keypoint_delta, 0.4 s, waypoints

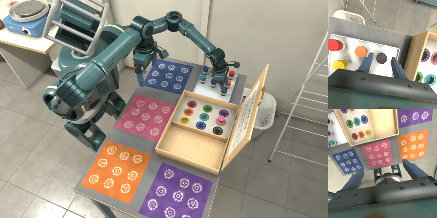R -94 687 708, 0 100 0, -39 0 -92, 110. L 288 1020 927, 31 94 -12, -38 0 -92, 51. Base. Camera 1091, -4 79 61, 100 5 0

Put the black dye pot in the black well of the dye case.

R500500500 L500530501500501499500500499 B500500500
